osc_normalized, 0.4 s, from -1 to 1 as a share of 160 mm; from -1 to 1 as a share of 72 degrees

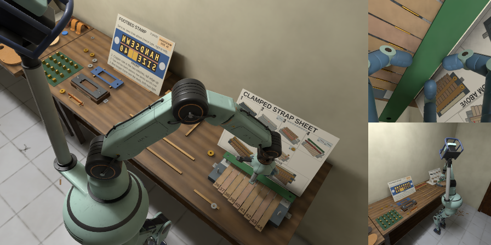R 377 -415 897, 10 0 -100, 100 -1 10, 40, tips 0 -32 134, 22 14 132, -22 14 132. Base. Camera -245 -525 1954, 48 39 -79, 63 -77 0

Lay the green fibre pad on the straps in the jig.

[0.003, 0.004, -0.080, 0.000, 0.000, 0.000, 0.49, 0.000, 0.000, 0.000, 0.000, 0.000, 0.000, 0.000, 0.000, 0.000, 0.000, 0.000, 0.000]
